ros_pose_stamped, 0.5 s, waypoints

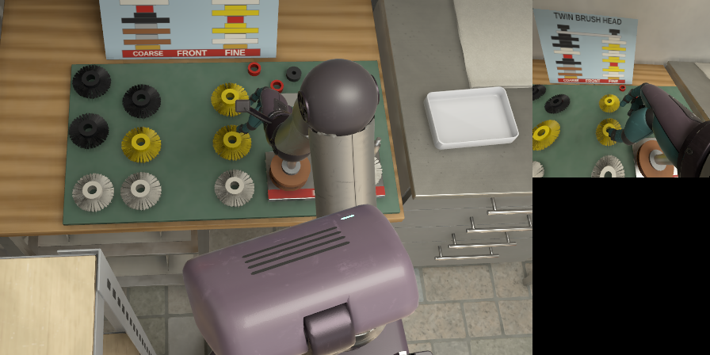R 513 97 182, 21 45 -87, 90 -44 -1, 33, tips 15 14 125, 15 80 125, 7 43 74, -10 40 66, -22 39 60. Base. Camera -134 249 1411, 37 -13 -92, -15 -99 8
pose: {position: {x: 0.5130, y: 0.0967, z: 0.1816}, orientation: {x: -0.819, y: -0.512, z: -0.216, w: 0.139}}
gripper: {position: 0.0329}
thumb: {thumb_x: 0.0153, thumb_y: 0.0137, thumb_z: 0.1248}
index: {index_x: 0.0153, index_y: 0.0800, index_z: 0.1253}
middle: {middle_x: 0.0066, middle_y: 0.0432, middle_z: 0.0741}
ring: {ring_x: -0.0099, ring_y: 0.0400, ring_z: 0.0658}
little: {little_x: -0.0215, little_y: 0.0387, little_z: 0.0598}
base: {forward: 0.0000, left: 0.0000, turn_left: 0.000}

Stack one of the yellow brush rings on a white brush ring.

pose: {position: {x: 0.5294, y: 0.1179, z: 0.0692}, orientation: {x: -0.815, y: -0.519, z: -0.219, w: 0.139}}
gripper: {position: 0.0328}
thumb: {thumb_x: 0.0151, thumb_y: 0.0138, thumb_z: 0.1248}
middle: {middle_x: 0.0066, middle_y: 0.0432, middle_z: 0.0742}
ring: {ring_x: -0.0100, ring_y: 0.0407, ring_z: 0.0649}
little: {little_x: -0.0213, little_y: 0.0387, little_z: 0.0599}
base: {forward: -0.0001, left: -0.0001, turn_left: 0.000}
